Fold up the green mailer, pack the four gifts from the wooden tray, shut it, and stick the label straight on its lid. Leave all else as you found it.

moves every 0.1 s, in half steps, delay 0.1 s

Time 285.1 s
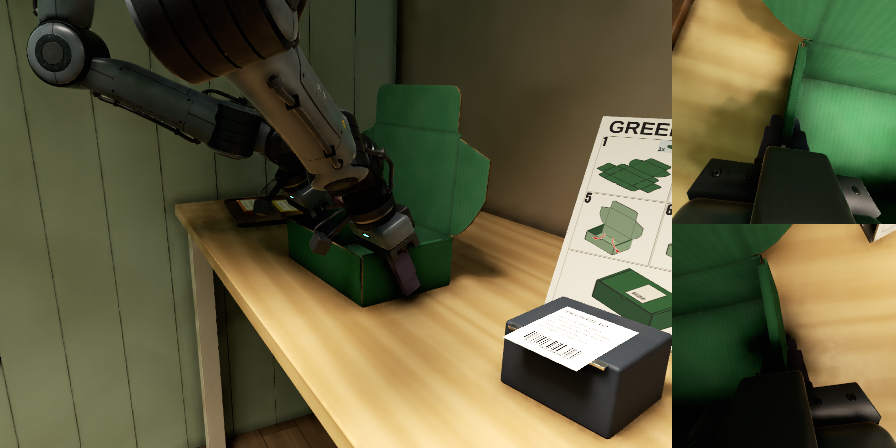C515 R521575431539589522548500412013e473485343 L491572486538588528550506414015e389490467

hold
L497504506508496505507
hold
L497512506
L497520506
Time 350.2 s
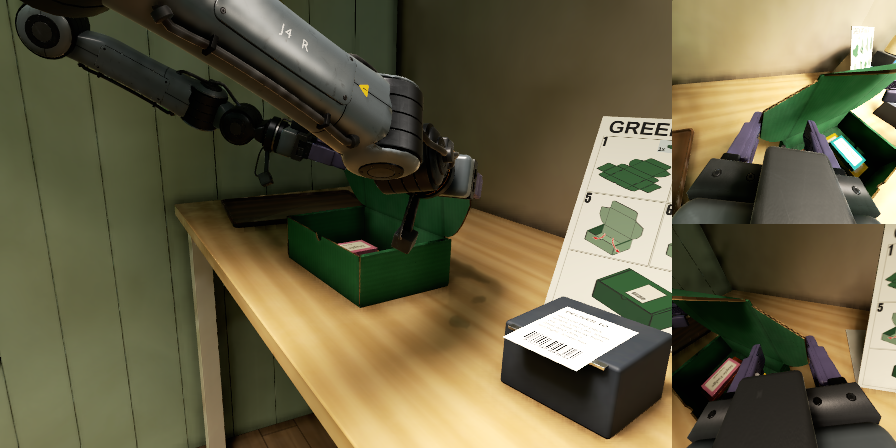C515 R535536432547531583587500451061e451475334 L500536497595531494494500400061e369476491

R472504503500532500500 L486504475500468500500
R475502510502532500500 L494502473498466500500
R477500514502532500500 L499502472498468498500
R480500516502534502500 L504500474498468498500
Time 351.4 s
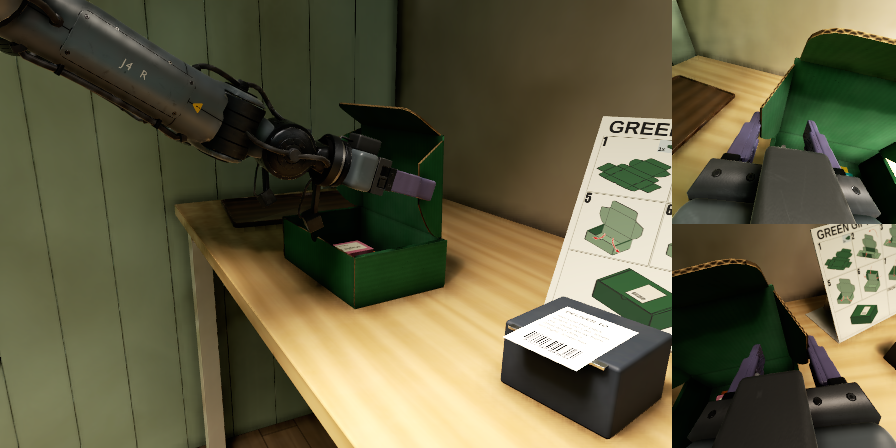C515 R524537436587532539541500409060e418475363 L498537485580531551553500415061e377476449

R500500502500500500497 L502498500500500500497
R500500502 L500500500500500500496
hold
hold
hold
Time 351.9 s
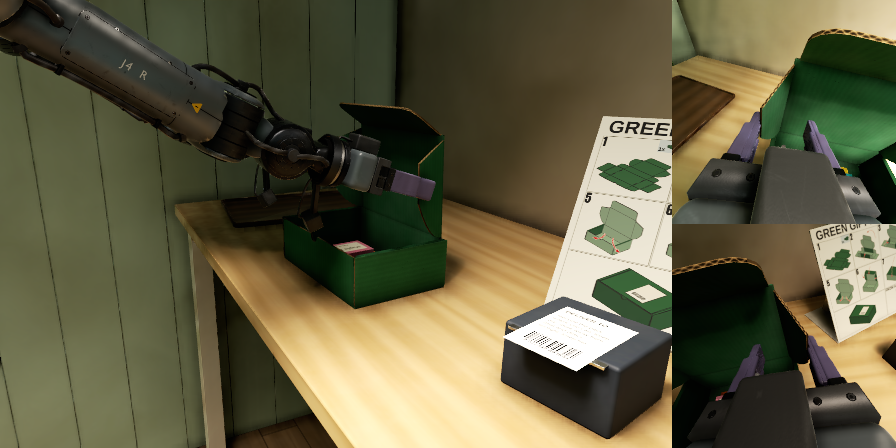C515 R524537436587532539541500409058e418475364 L498537486580531551553500415057e377476449

R500500502500500500497 L500500498500500500497
hold
R500500502500498500497 L500500500500500500497
hold
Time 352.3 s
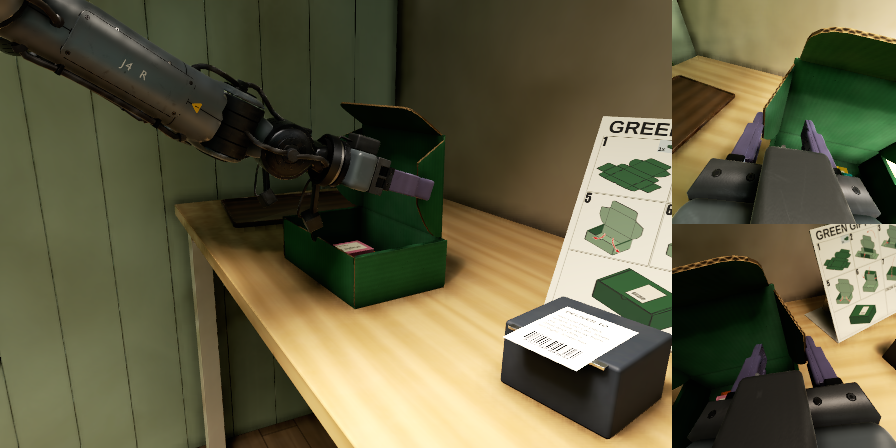C515 R524537437587532539541500409052e418475363 L498537485580531551553500415051e377476449

R500500500500500500497 L500500500500500500497
hold
R500500500500500500497 L500500500500500500497
hold
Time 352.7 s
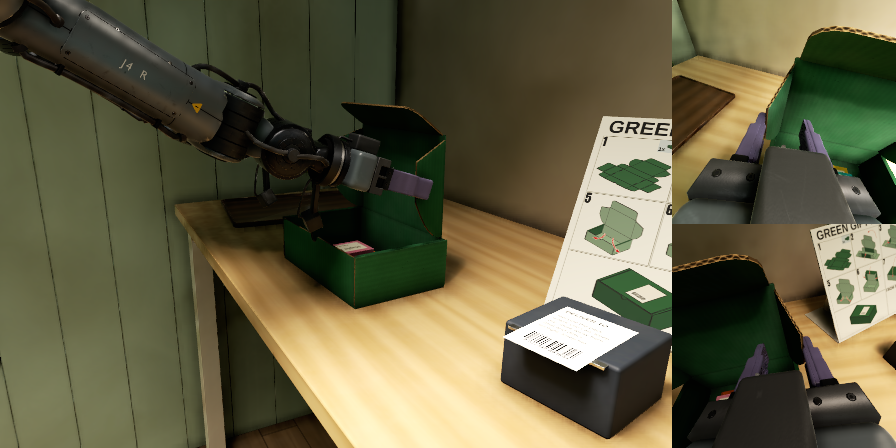C515 R524537437586531539541500409046e418475363 L498537486580531551553500415045e377476449

R500500500500500500497 L500500500500500500497
hold
R500500500500500500497 L500500500500500500497
hold
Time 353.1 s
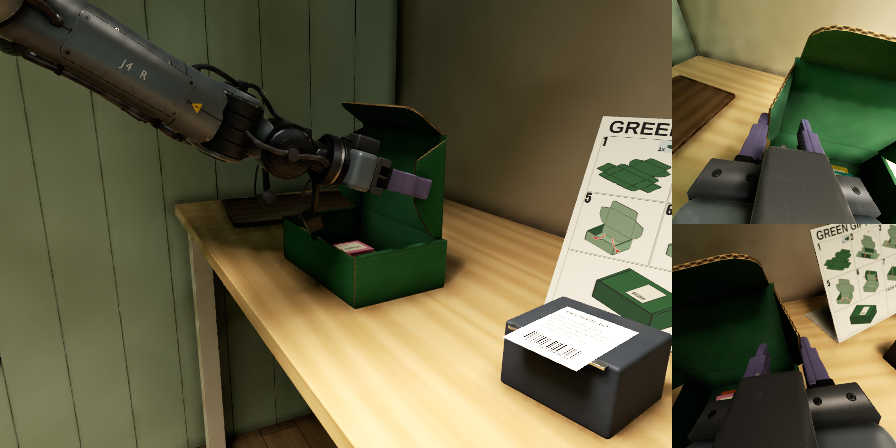C515 R524537437587531539541500409041e418475363 L498537486580531551553500415040e377476449

R500500502500500500497 L502500498500500500497
hold
R500500500500500500497 L500500500500500500497
R500500500
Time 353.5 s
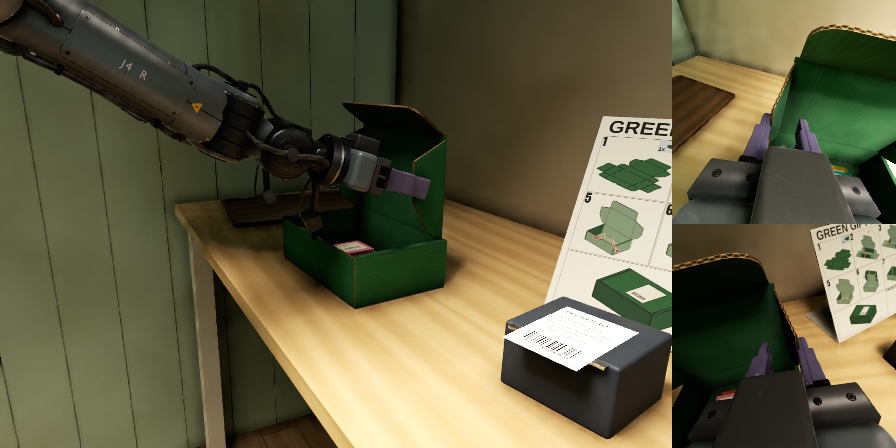C515 R524537437587531539541500409035e418475364 L498537485580531551554500416034e377476449

R500500500500500500497 L500500500500500500497
hold
R500500500500500500497 L500500500500500500497
hold
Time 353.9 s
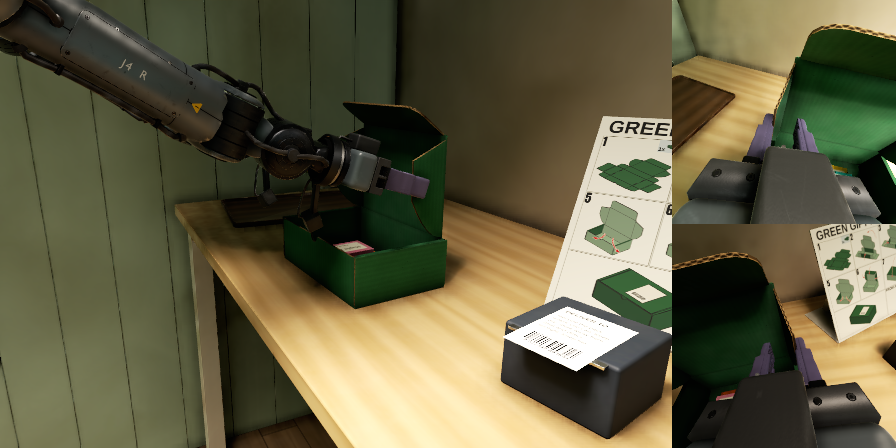C515 R524537436587531539541500409030e418475364 L498537485580531551554500416028e377476449

R500500502500500500497 L500500500500500500497
hold
R500500502500500500497 L502500500500500500497
hold
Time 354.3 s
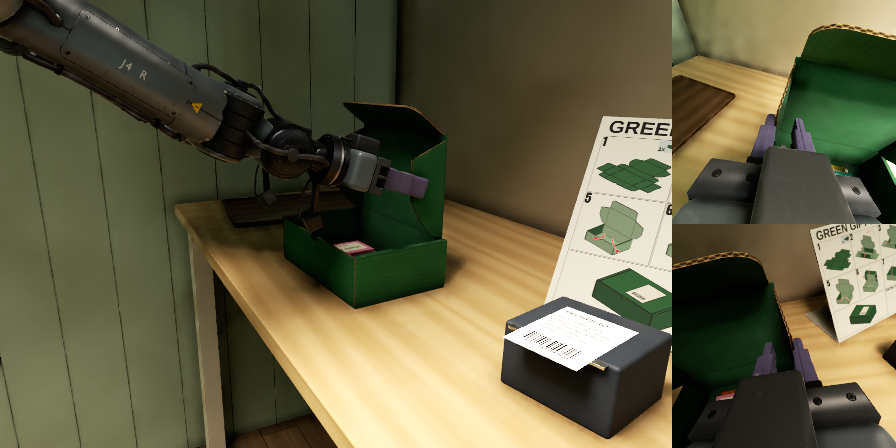C515 R524537437587531539541500409024e418475364 L498537486580531551554500416023e377476449

R500500500500498500497 L500500500500500500497
hold
R500500500500500500497 L500500498500500500497
hold
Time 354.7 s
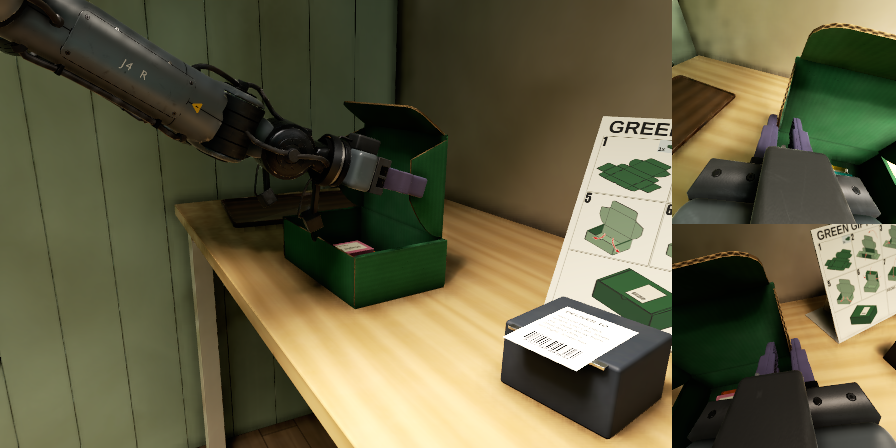C515 R524537437586531539542500409018e418475363 L498537486580531551554500416017e377476449

R500500500500500500497 L500500500500500500497
hold
R500500500500500500497 L500500500500500500497
hold
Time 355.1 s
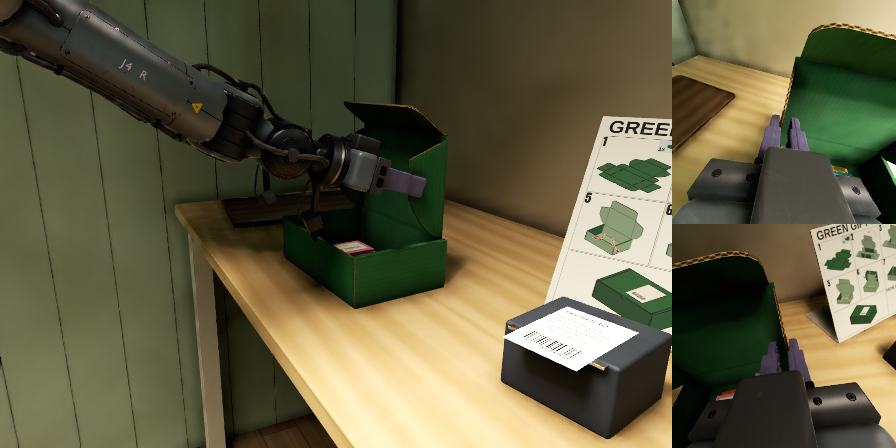C515 R524537437586531539541500409013e418475363 L498537486580531551554500416012e377476449

R500500502500500500497 L500500500500500500497
hold
R500500500500500500497 L500500500500502500497
hold
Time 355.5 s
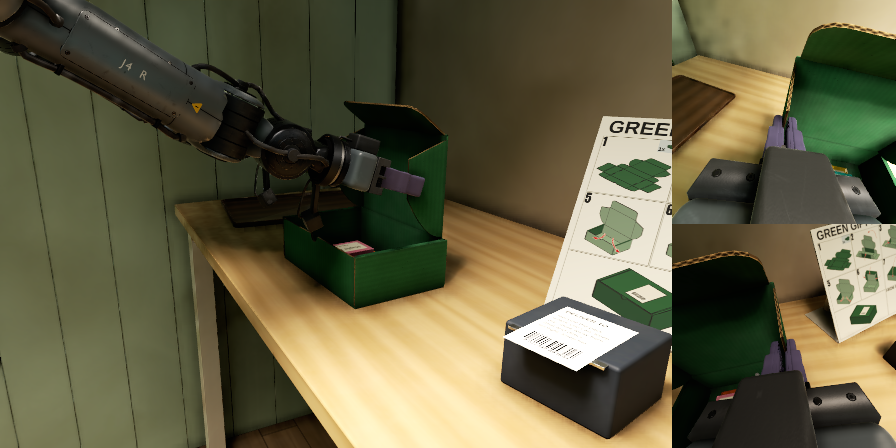C515 R524537437586531539541500409004e418475363 L498537486580531551554500416003e377476449

R500500502500500500497 L502500500500500500500
hold
hold
L500500500
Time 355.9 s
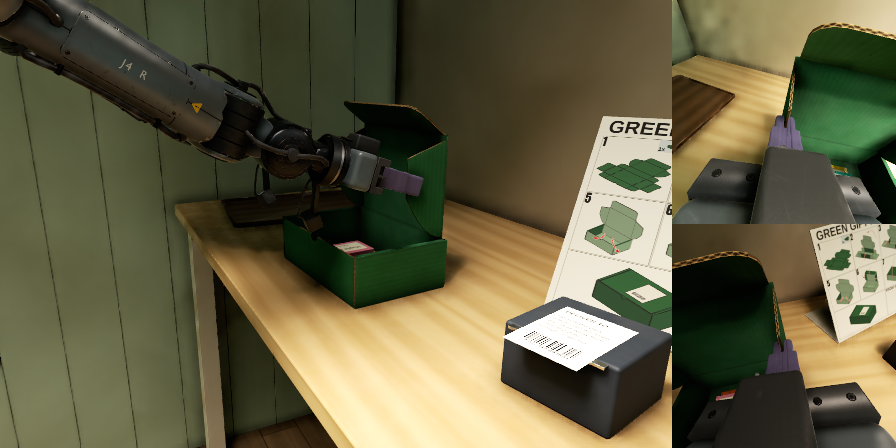C515 R524537437587532539541500409002e418475364 L498537485580531551553500415002e377476449

hold
R500500500500500500508
R498502500 L498502498
R488512495 L489512493
R477524488 L477524488
R469538483500498502500 L469536483
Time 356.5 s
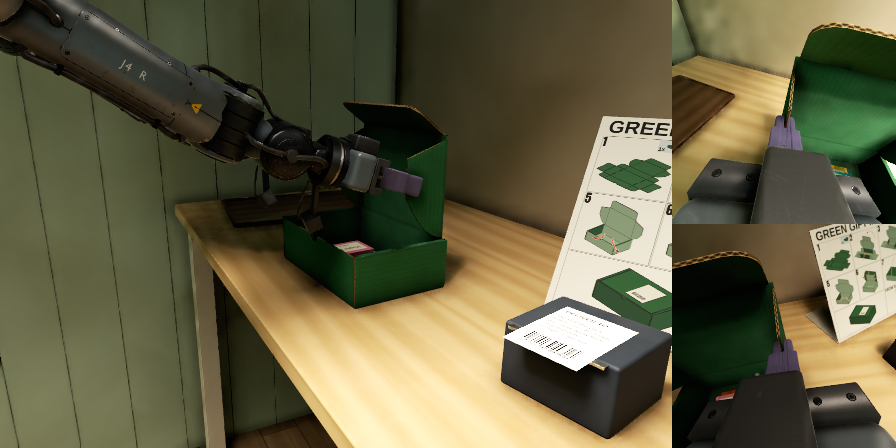C515 R523537436587530539541500409003e417475363 L497538485581530551554500416003e376475448

R469544485498498504508 L469544483
R475544488 L475546488
R481544490 L479546490
R485546491 L483550490499500508508e515506509
